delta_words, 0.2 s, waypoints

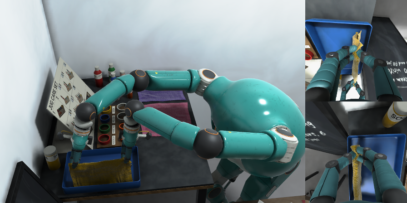R -330 984 881, -29 93 -21, -13 18 98, 0, tips 0 -7 146, 12 7 147, -12 6 147. L -131 985 903, -20 97 -10, 11 -8 -99, 0, tips 0 8 146, 12 -6 147, -12 -6 148. Base. Camera 1110, -2 61 79, 100 3 0

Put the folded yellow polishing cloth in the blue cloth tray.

R left 3 down 8 away 17 tipaway 2 tipright 1t500513493i500490496m500490496 L left 1 down 9 away 17 tipaway 1 tipright 1t500486493i500509496m500511495 B500500500
